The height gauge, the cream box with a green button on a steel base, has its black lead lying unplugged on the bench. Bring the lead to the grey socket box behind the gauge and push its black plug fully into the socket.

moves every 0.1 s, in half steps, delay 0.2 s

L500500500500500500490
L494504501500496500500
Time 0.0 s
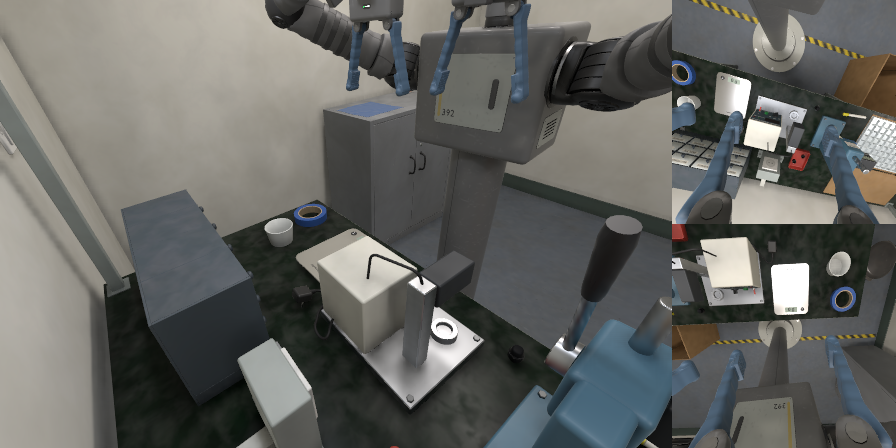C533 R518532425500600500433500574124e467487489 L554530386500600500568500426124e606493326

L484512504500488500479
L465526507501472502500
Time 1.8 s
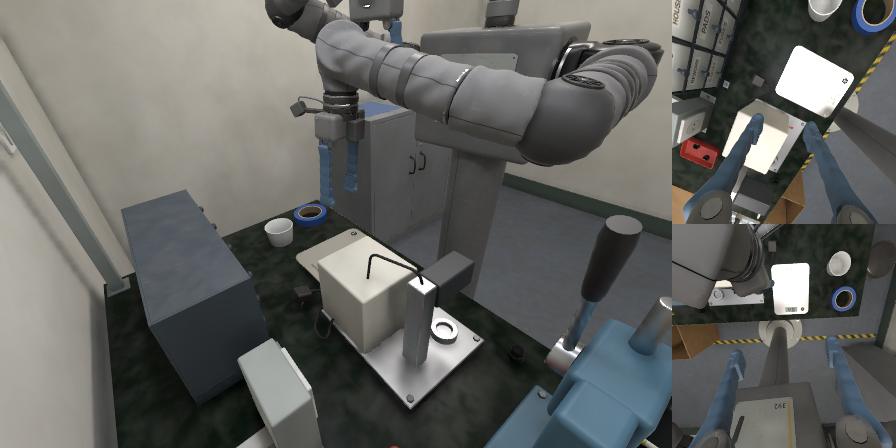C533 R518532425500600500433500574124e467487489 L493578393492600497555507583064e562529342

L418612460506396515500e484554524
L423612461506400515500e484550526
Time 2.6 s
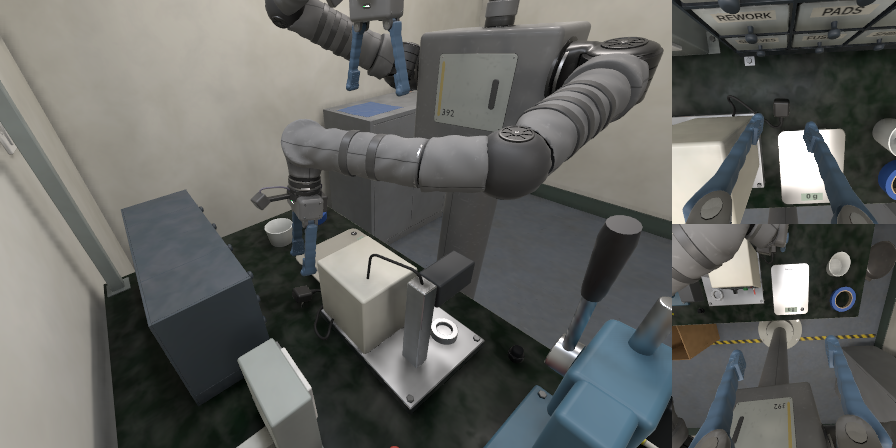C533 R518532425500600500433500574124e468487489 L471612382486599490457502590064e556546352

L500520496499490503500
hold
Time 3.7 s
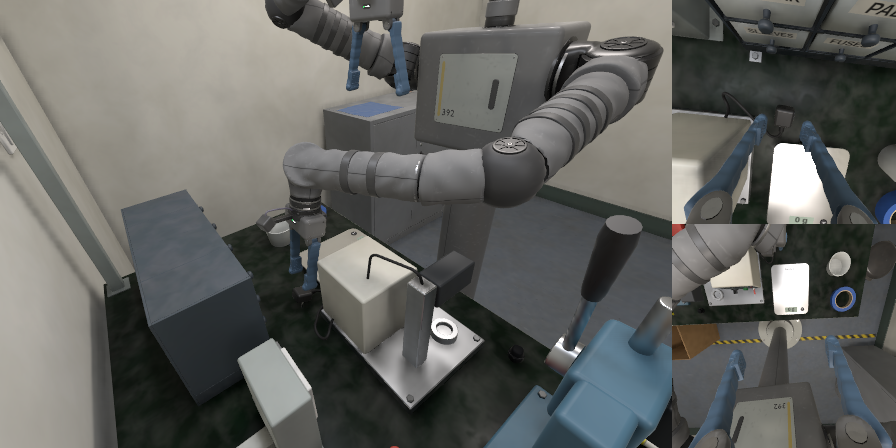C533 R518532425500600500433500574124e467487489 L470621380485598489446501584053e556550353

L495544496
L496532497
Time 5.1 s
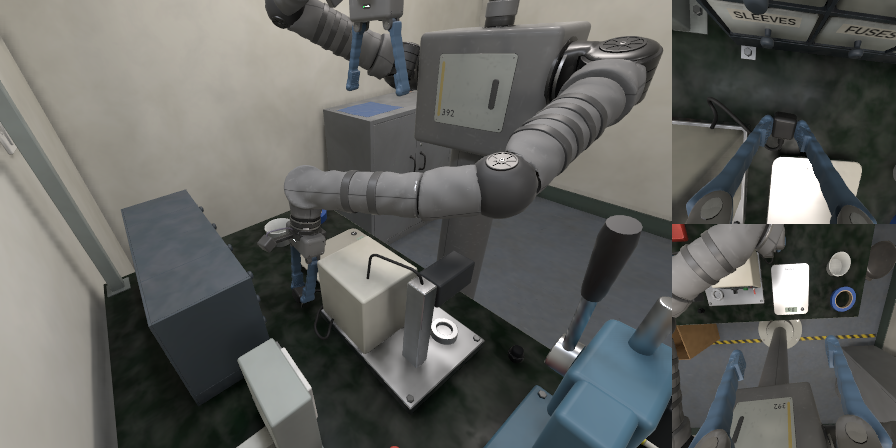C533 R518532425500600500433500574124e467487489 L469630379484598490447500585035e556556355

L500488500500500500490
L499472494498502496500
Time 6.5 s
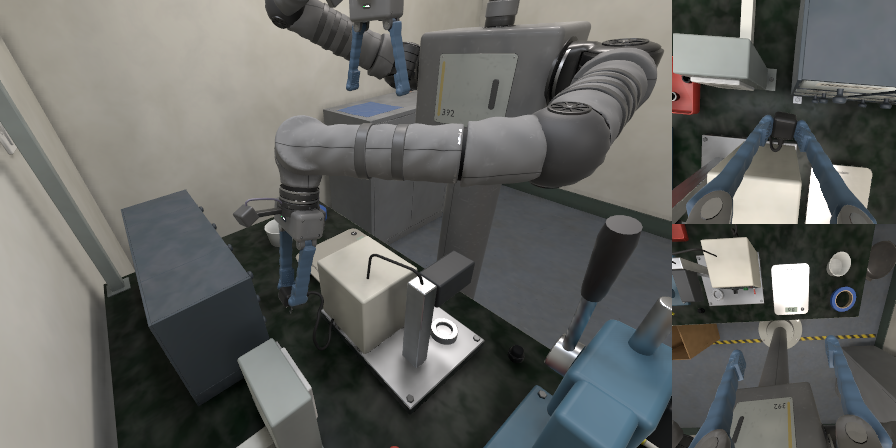C533 R518532425500600500433500574124e467487489 L471600347479596479447507585034e563536342

L494466386497492520500
L490478408496496514500
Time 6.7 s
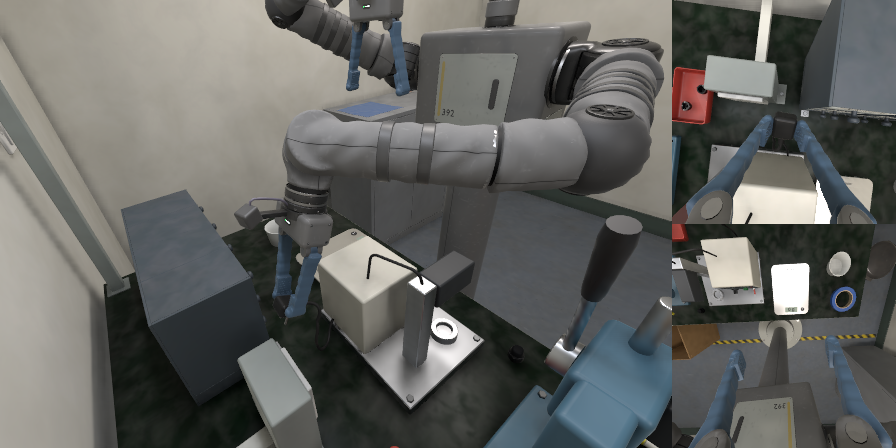C533 R518532425500600500433500574124e467487489 L471595337472593478444503583034e570537336

L491490435
L492496459
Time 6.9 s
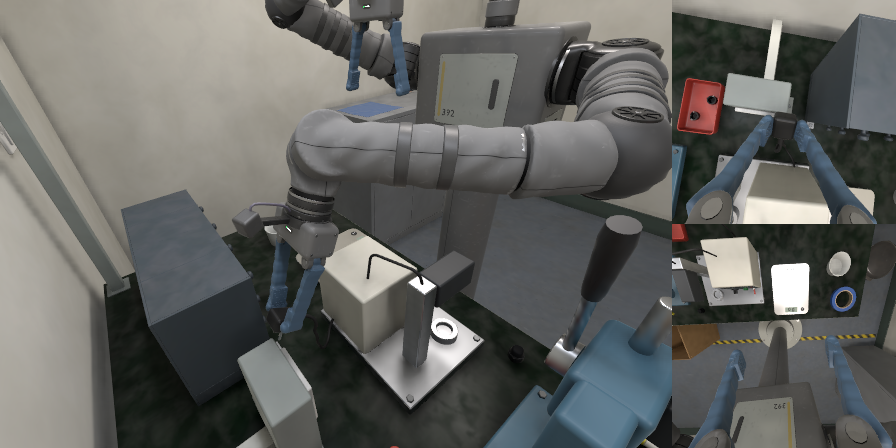C533 R518532425500600500433500574124e467487489 L470593328468592477443500582034e574537333

L494498476
hold
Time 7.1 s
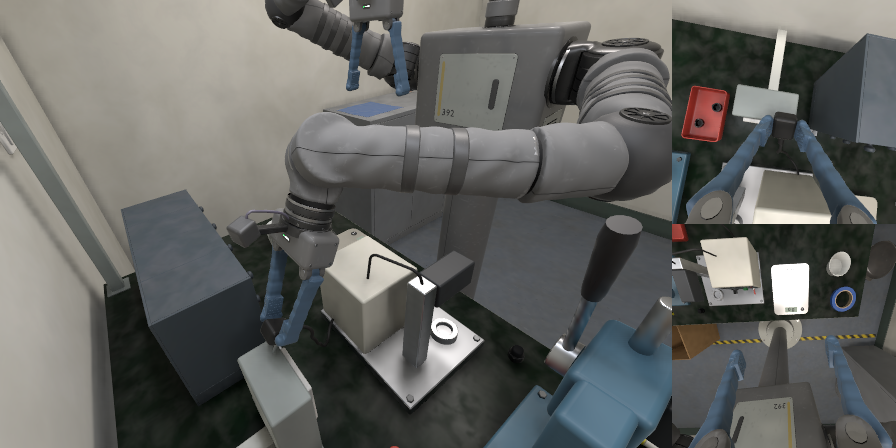C533 R518532425500600500433500574124e467487489 L470592323466591476442500582035e575537332

hold
hold
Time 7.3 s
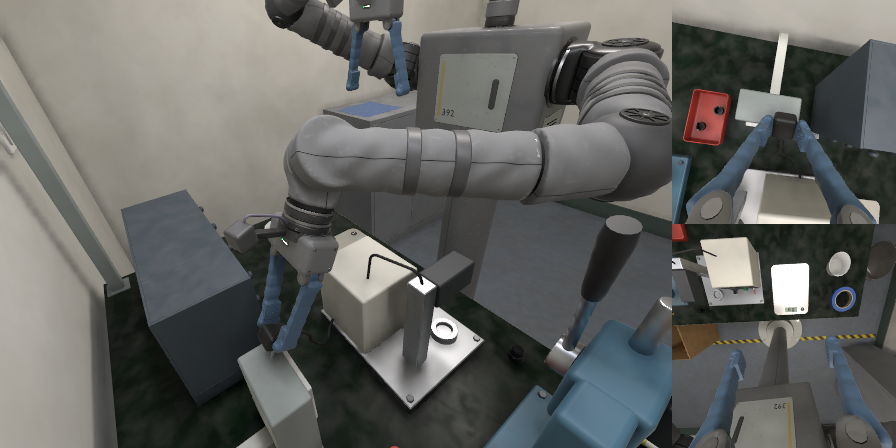C533 R518532425500600500433500574124e467487489 L469592321466591476442500582035e575537332

hold
L501506502499500498500
L504512503501500497500
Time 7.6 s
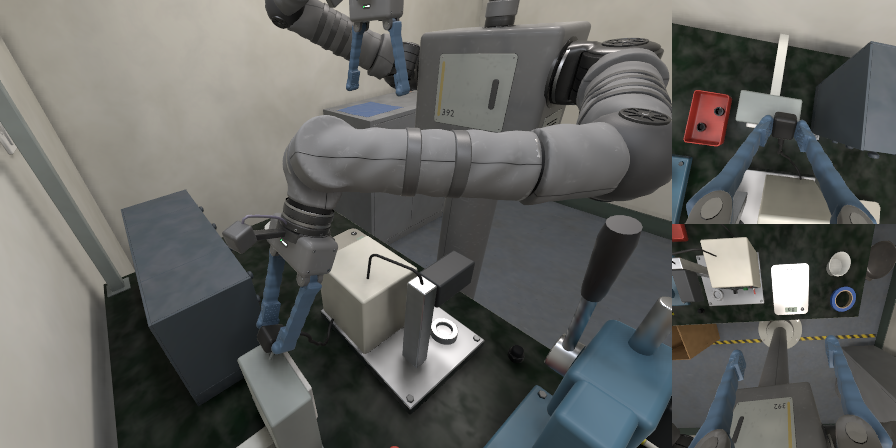C533 R518532425500600500433500574124e467487489 L469592321465591476442500581035e575537332

L507516505504500491500
L513516507509500486500
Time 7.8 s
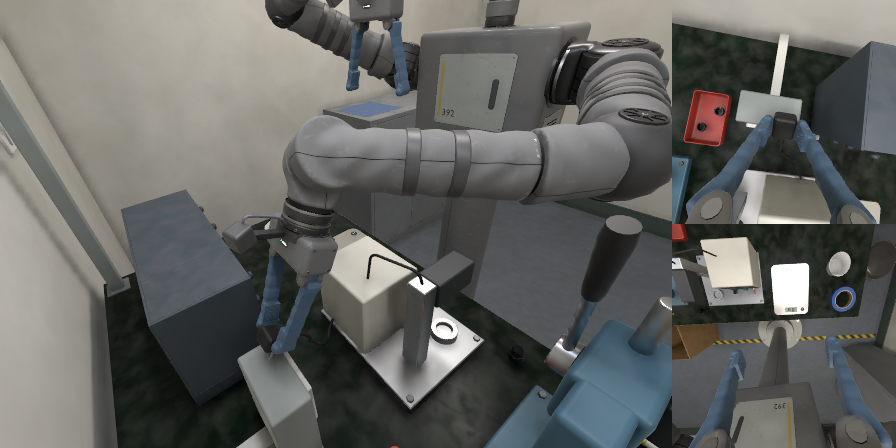C533 R518532425500600500433500574124e467487489 L469592321466591476442500581035e575537332

L515514510512500480500
L518520513516500476500
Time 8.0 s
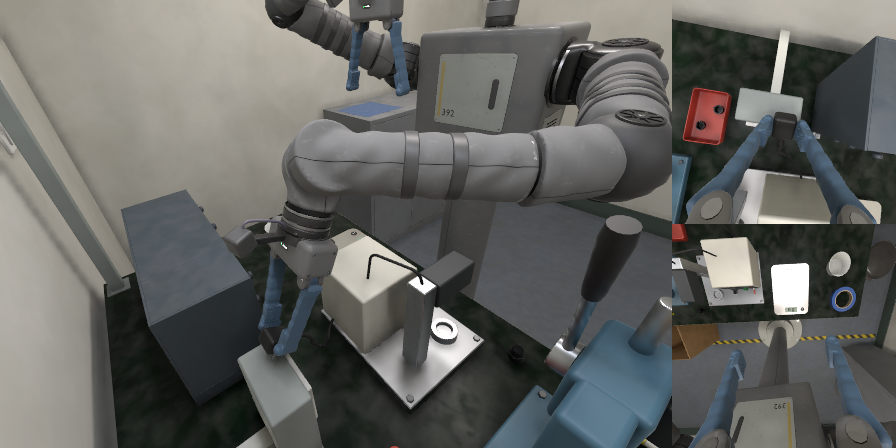C533 R518532425500600500433500574124e467487489 L470594321467592477442500581035e575537333

L521524514519500472500
L521526514521500471500
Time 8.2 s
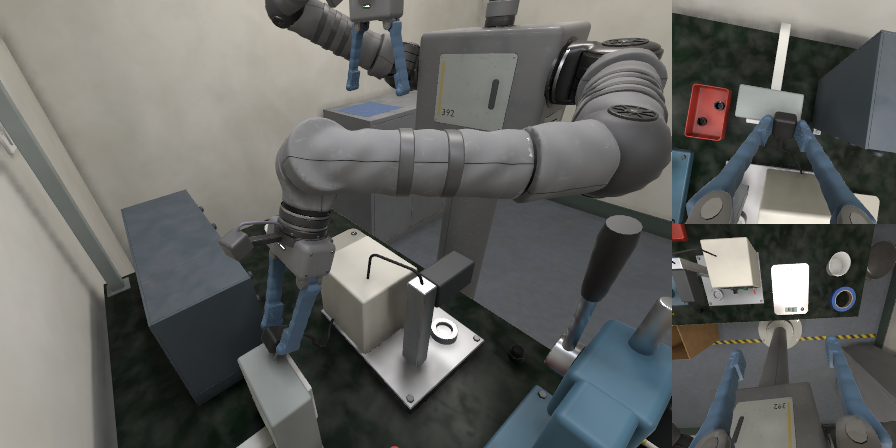C533 R518532425500600500433500574124e467487489 L471594322472594480442500581036e573536334

L518526513521500471500
L517526511519500472500
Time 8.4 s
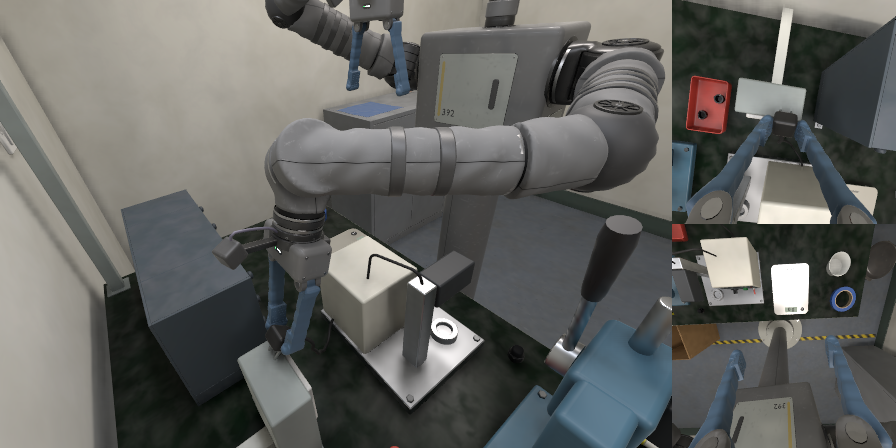C533 R518532425500600500433500574124e467487489 L472595323478596484442500582036e570535336

L514524509516500476500
L510520506513500482500
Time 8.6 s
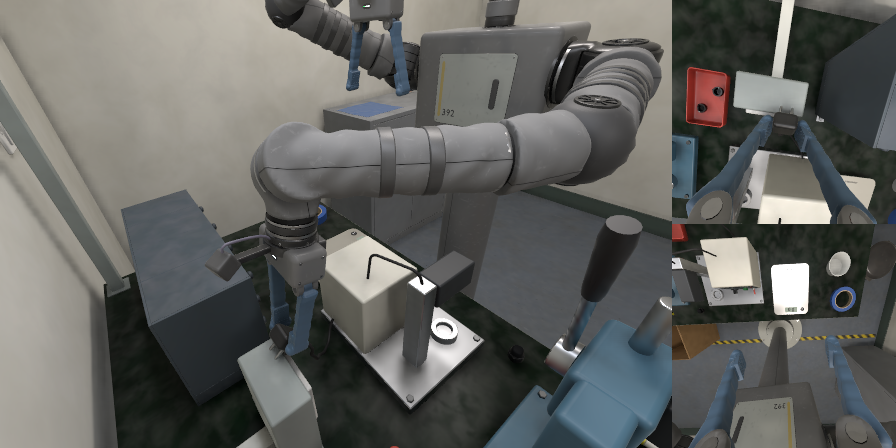C533 R518532425500600500433500574124e467487489 L473597324486598490442500582036e567534338

hold
L505510504
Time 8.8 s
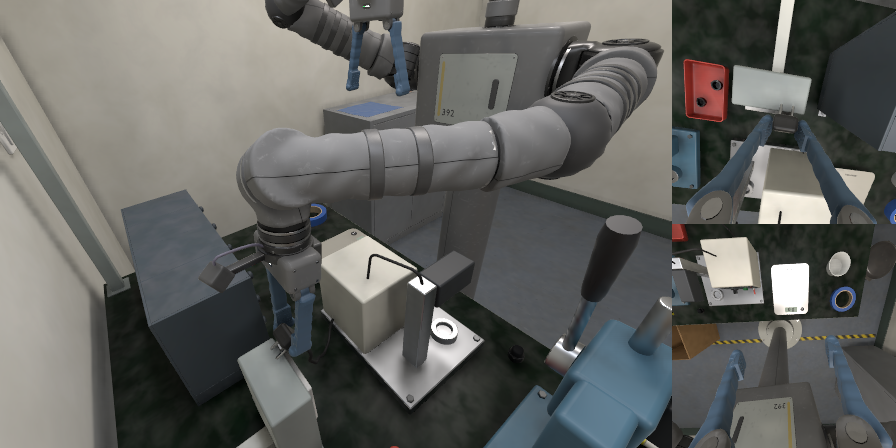C533 R518532425500600500433500574124e467487489 L474598324492599494442500582036e563533342

L507506505
L515502508499498498490
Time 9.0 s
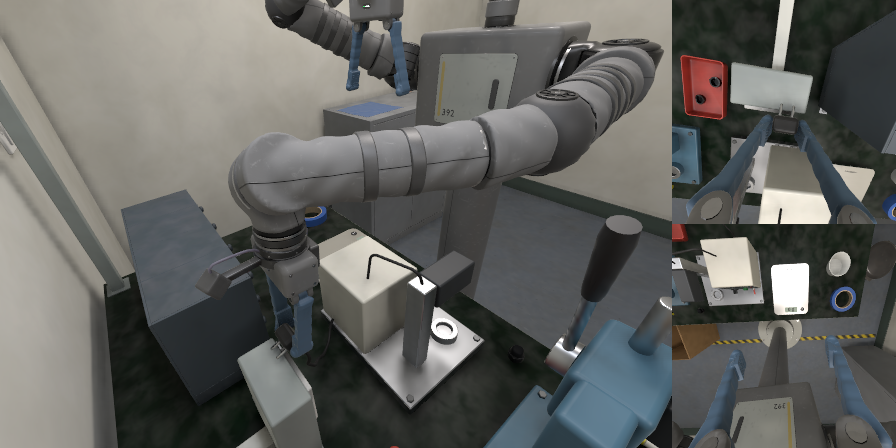C533 R518532425500600500433500574124e467487489 L474599325494600496442500582035e560533345

L531504511496500505500
L547510512490500512500
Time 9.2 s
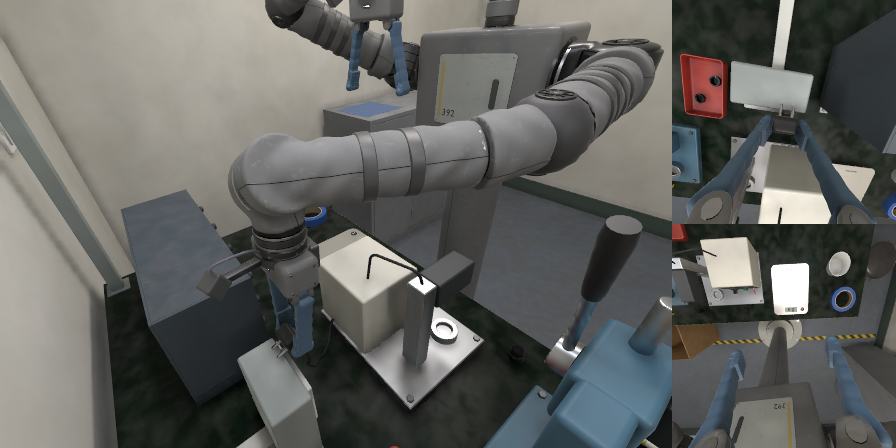C533 R518532425500600500433500574124e467487489 L475599325495600496442500582035e560533345

L557530509486500521500
L556552504483500527500
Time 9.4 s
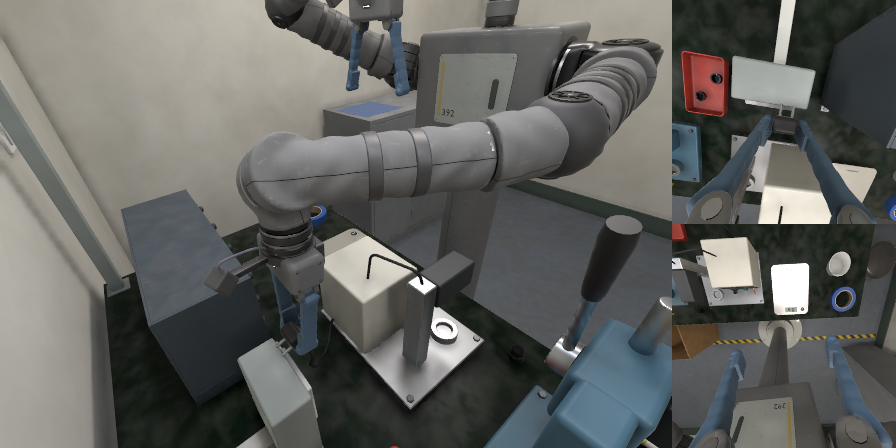C533 R518532425500600500433500574124e467487489 L477599326493600495442501582035e562533342

L546574496482500530500
L531582490482500530500
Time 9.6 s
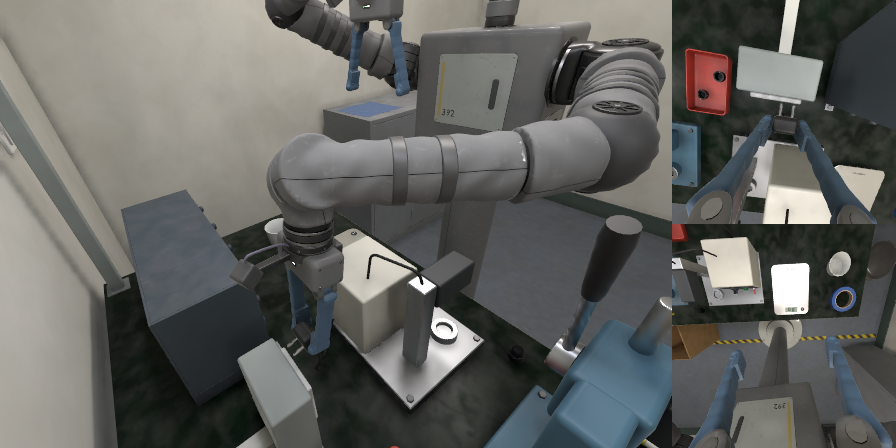C533 R518532425500600500433500574124e467487489 L482602326488599490442501581034e571535335

L517570489485500524500
L506552490490500516500
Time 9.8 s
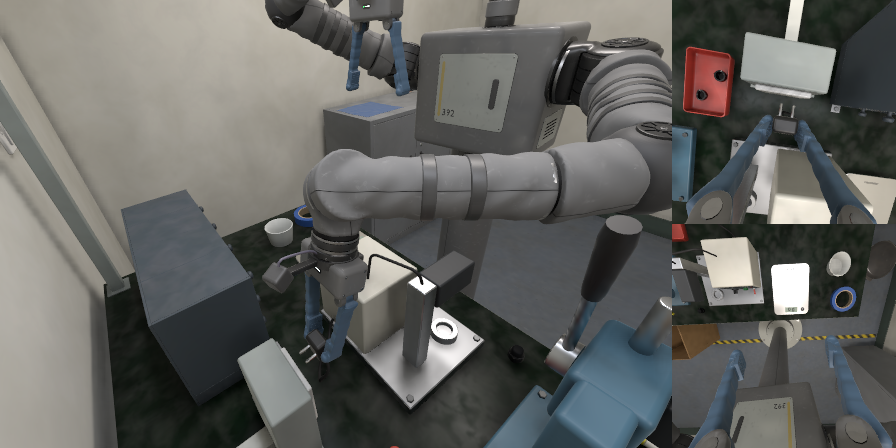C533 R518532425500600500433500574124e467487489 L485608326480597485442501581034e580540330

L501530493494500510500
L496516493
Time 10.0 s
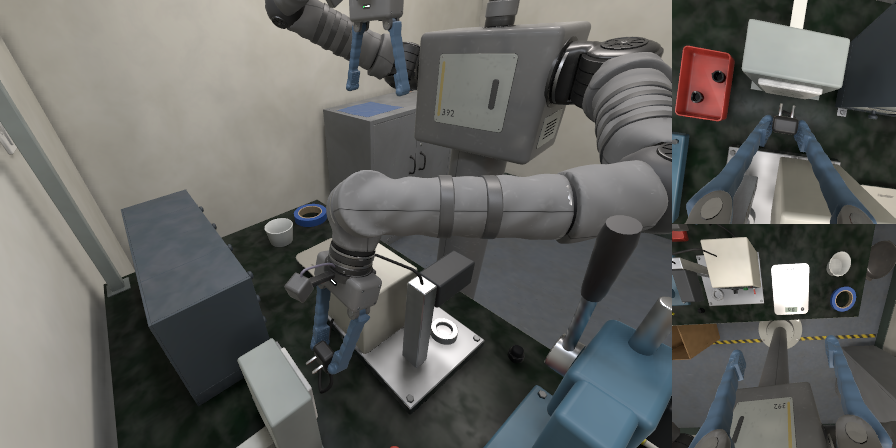C533 R518532425500600500433500574124e467487489 L486612325475595481442500581034e586546327

hold
L495502496
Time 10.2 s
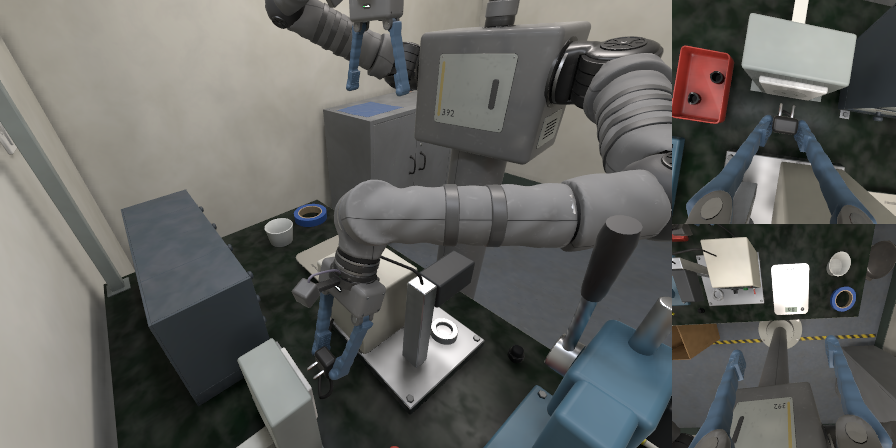C533 R518532425500600500433500574124e467487489 L487616324471593479442500581034e588548327

hold
hold
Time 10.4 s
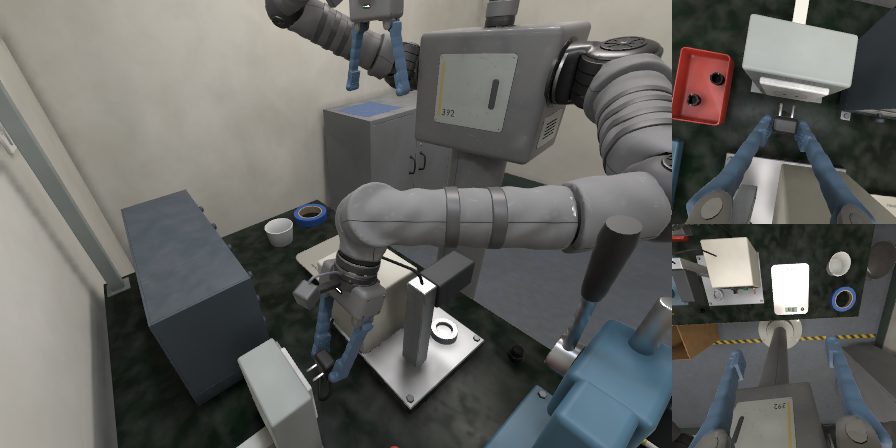C533 R518532425500600500433500574124e467487489 L486616324471593479442500581034e588549327

hold
L492502497498500501500
L486502496
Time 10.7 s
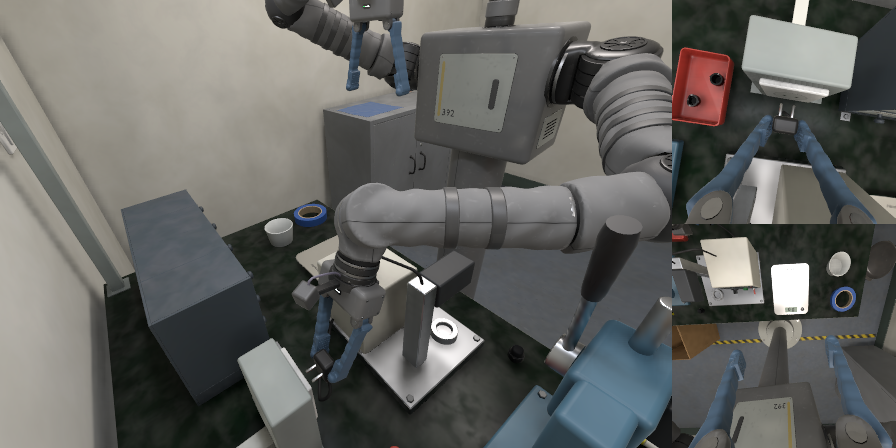C533 R518532425500600500433500574124e467487489 L486616324471593479442500581034e588549327

L485502492497500504500
L485502492
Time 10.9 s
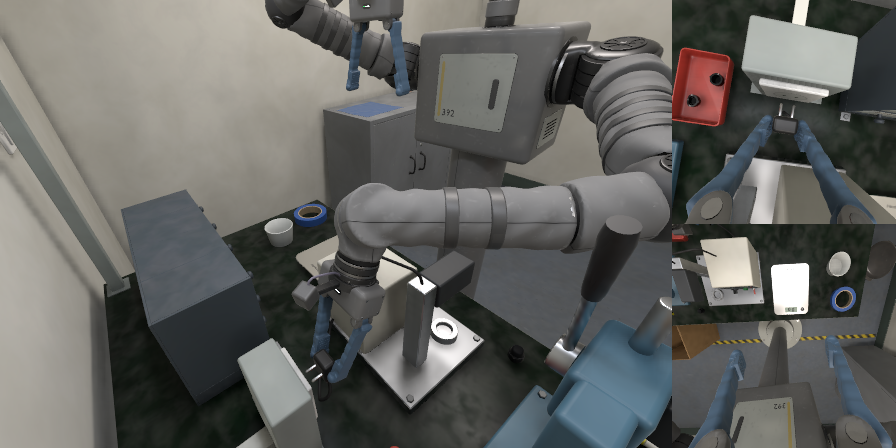C533 R518532425500600500433500574124e467487489 L486616324471593479442500581034e588549327

L486502491
L486502491500500500500
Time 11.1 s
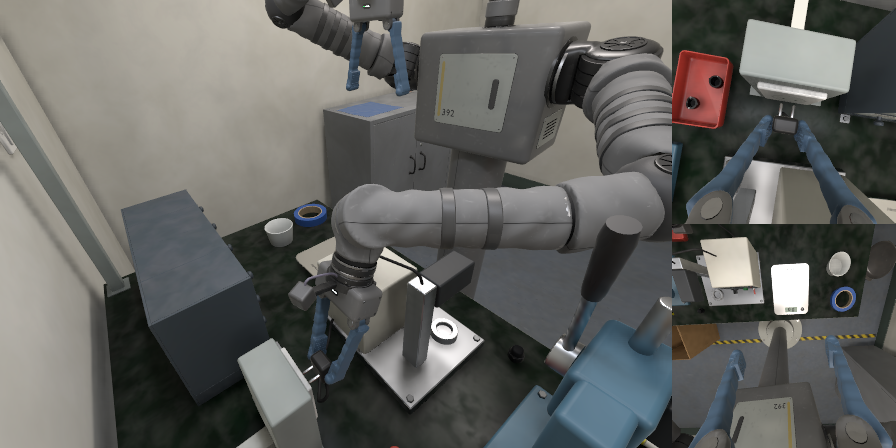C533 R518532425500600500433500574124e467487489 L484616323470593478442501581034e587549327

L483500489
L481500485
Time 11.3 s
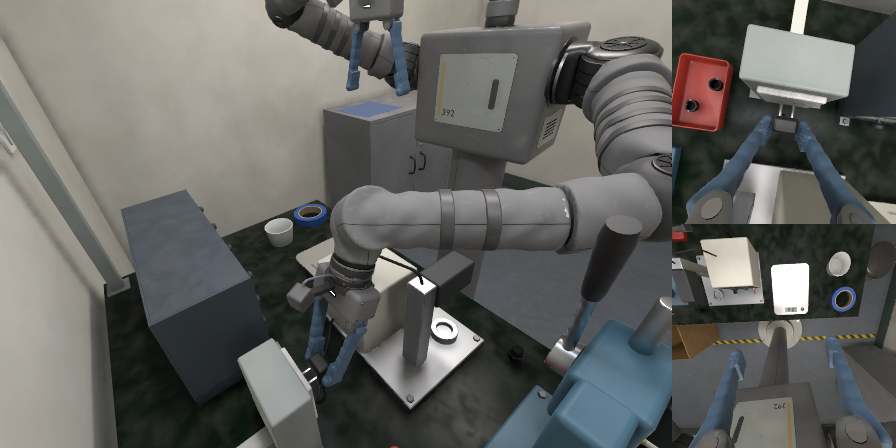C533 R518532425500600500433500574124e467487489 L483616322469593478442500581034e586549328

L476500484
L471500479
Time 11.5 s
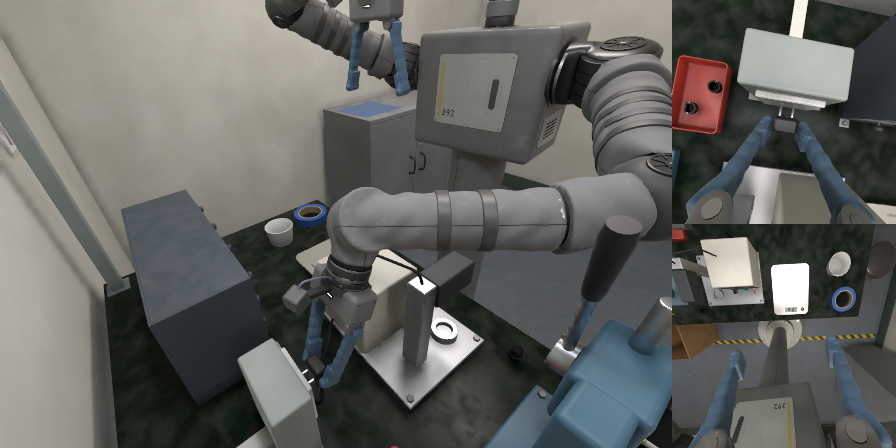C533 R518532425500600500433500574124e467487489 L482616322470593478442501581034e585549328

L468500478
L470500477
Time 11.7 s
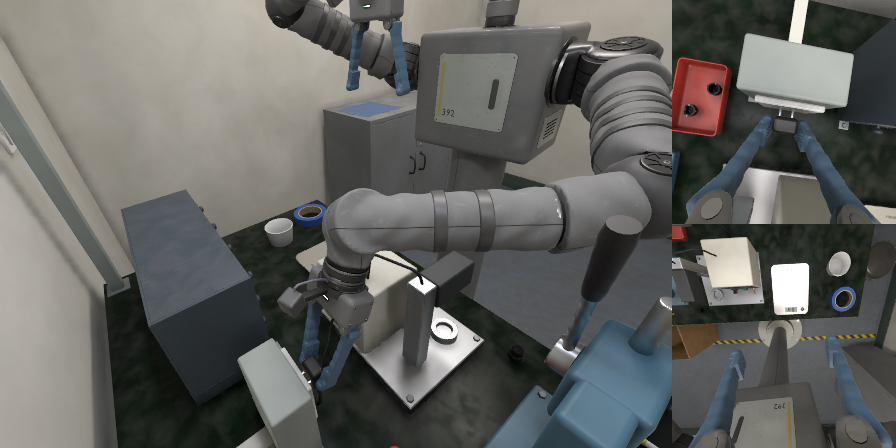C533 R518532425500600500433500574124e467487489 L481616321470593478442500581034e584549329

L470502477
hold
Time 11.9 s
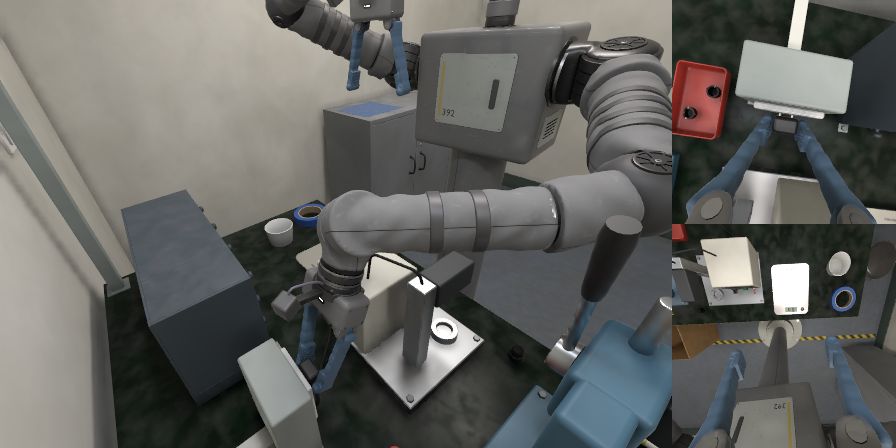C533 R518532425500600500433500574124e467487489 L480616320471593479441500581034e582549330

L484500486
L491500491
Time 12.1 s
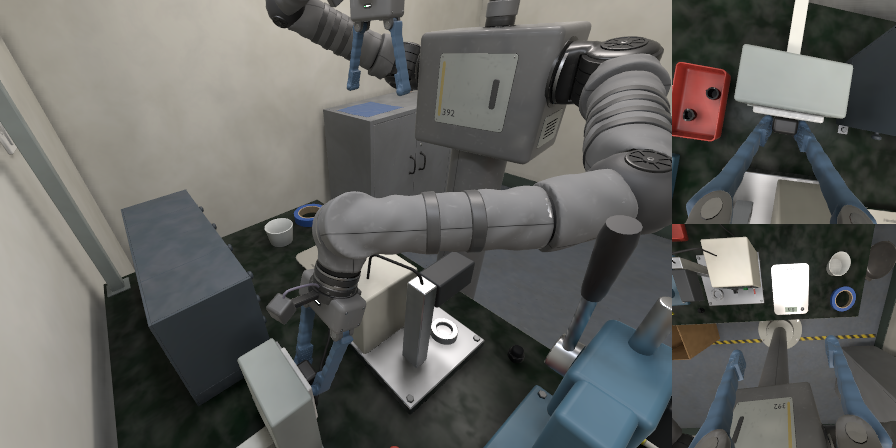C533 R518532425500600500433500574124e467487489 L479616319471593479441500581035e581549331

L492500493
hold
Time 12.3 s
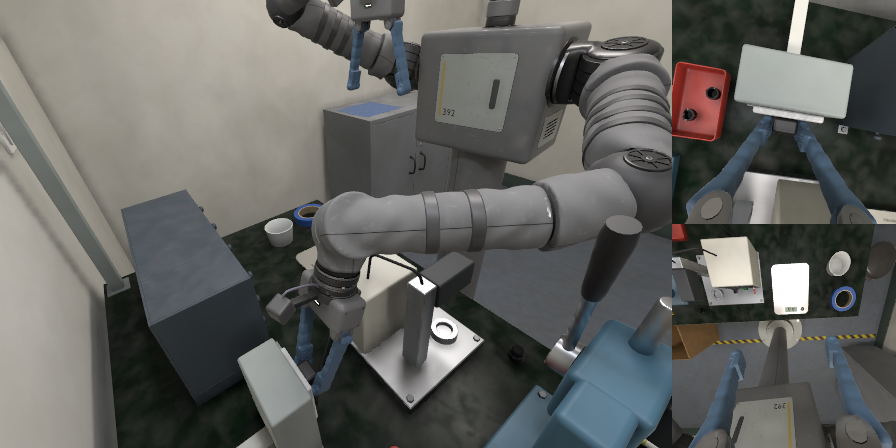C533 R518532425500600500433500574124e467487489 L479616319471594479441500581034e581549331

hold
L490500494
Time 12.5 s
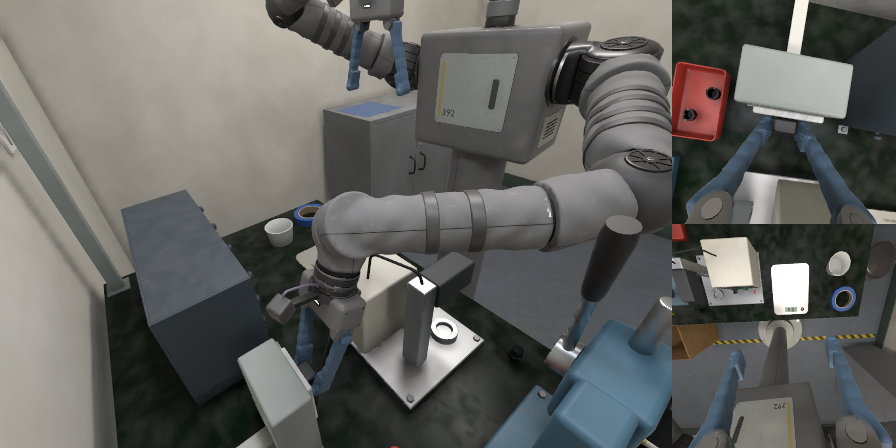C533 R518532425500600500433500574124e467487489 L479616319471593479441500581034e581548330

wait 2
L496500497
L501500502497500504519
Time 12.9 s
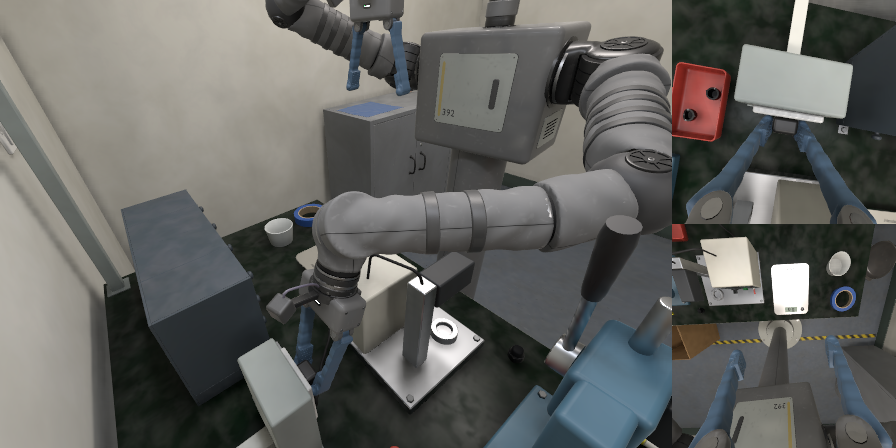C533 R518532425500600500433500574124e467487489 L479616319471593479441500581034e581549330

hold
hold
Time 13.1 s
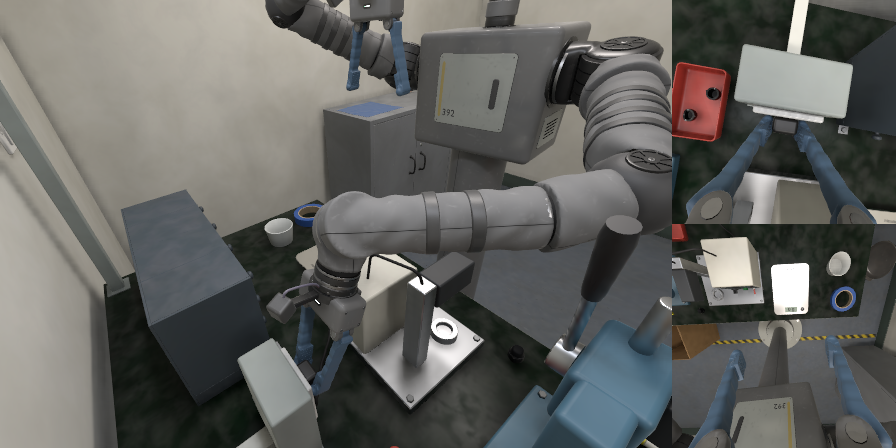C533 R518532425500600500433500574124e467487489 L479616319471593479441500581034e581549330

L503500501
L503498501498500501506
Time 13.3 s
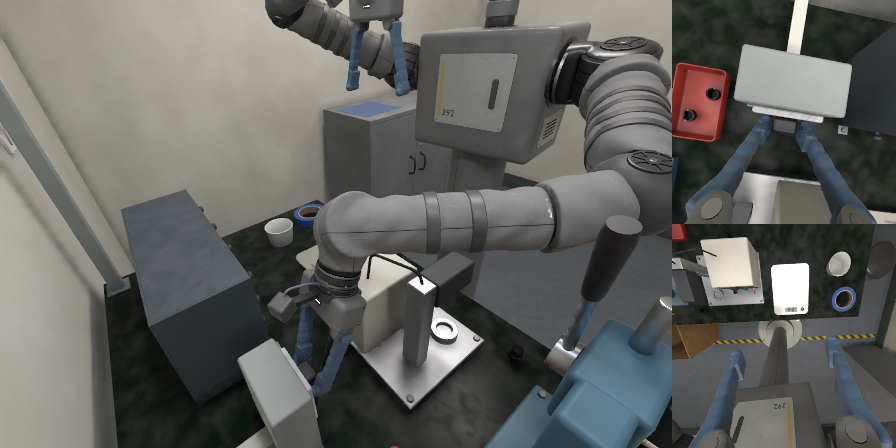C533 R518532425500600500433500574124e467487489 L479616320470593478441500581050e582549330

L505494502
L507484505
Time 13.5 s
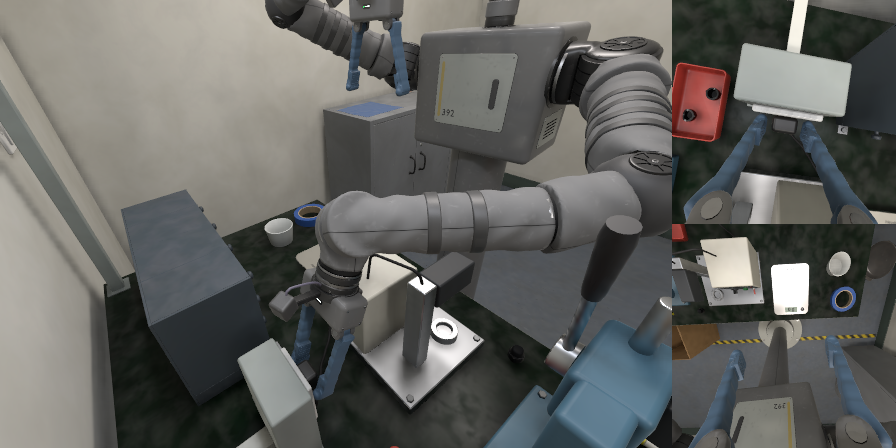C533 R518532425500600500433500574124e467487489 L479616320470593478442500581058e582549330

L512464510
L515442515
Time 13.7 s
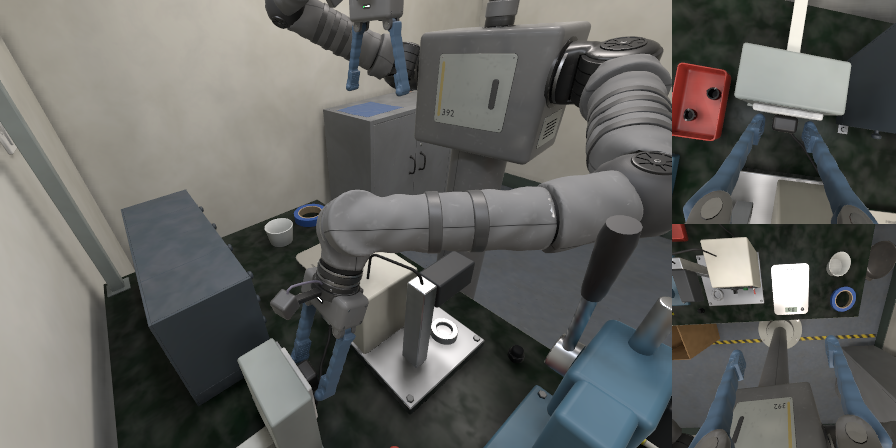C533 R518532425500600500433500574124e467487489 L480616320470593477442501581060e582549330

L516418521
L516402526e512452485
